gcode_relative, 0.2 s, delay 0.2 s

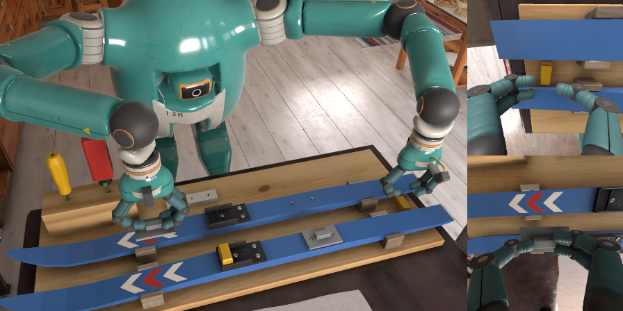R 554 -145 135, -1 0 -100, 0 100 0, 26, tips 0 -24 129, 12 19 130, -12 20 131. L 550 406 63, -1 0 -100, -5 -100 0, 29, tips 0 24 130, 12 -22 131, -12 -23 131. Base. Camera 1081 -134 740, -73 20 -65, 26 96 -1

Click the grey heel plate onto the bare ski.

T1 G91 G1 X-4.0 Y45.5 Z8.0 A0.0 B0.0 C0.0 S11.5
T2 G91 G1 X0.0 Y0.0 Z0.0 A0.0 B0.0 C0.0 S29.6
